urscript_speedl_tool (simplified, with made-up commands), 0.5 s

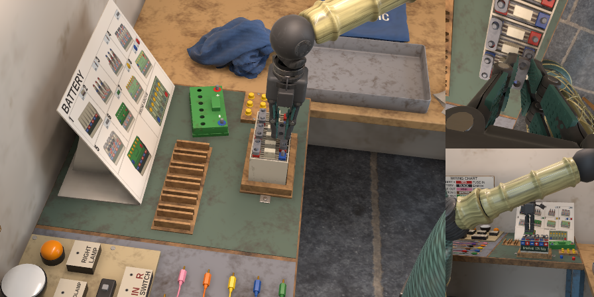R 146 971 1059, -1 100 0, 99 1 -13, 16. Camera 1133, 1 70 71, 100 -2 0

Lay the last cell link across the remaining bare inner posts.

speedl(in_tool([0.096, 0.019, 0.019, 0.00, 0.00, 0.02]), a=5)
rq_move(255)
